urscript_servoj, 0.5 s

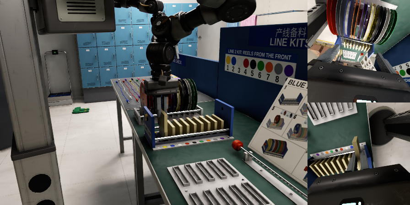R joints 76 11 -120 127 -71 -30 128, 297 -128 142, 0 -1 -100, -97 24 0, 10. L joints 92 42 -107 95 -55 23 43, 523 216 292, -12 -48 -87, 97 -24 0, 110. Torso joints 924. Base. Camera -99 -819 413, 45 85 -28, 88 -47 -3
servoj([1.3323, 0.1910, -2.0981, 2.2113, -1.2421, -0.5227, 2.2374]) # right
rq_move(231) # right
servoj([1.6124, 0.7412, -1.8619, 1.6550, -0.9636, 0.4095, 0.7420]) # left
rq_move(0) # left
set_torso([0.924])
set_base([0.000, 0.000, 0.0000])

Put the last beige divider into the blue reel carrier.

servoj([1.2517, -0.0037, -2.0735, 1.8823, -1.1873, -0.4539, 2.1200]) # right
rq_move(255) # right
servoj([1.6104, 0.7394, -1.8620, 1.6546, -0.9621, 0.4075, 0.7429]) # left
set_torso([0.925])
set_base([0.000, 0.000, 0.0001])
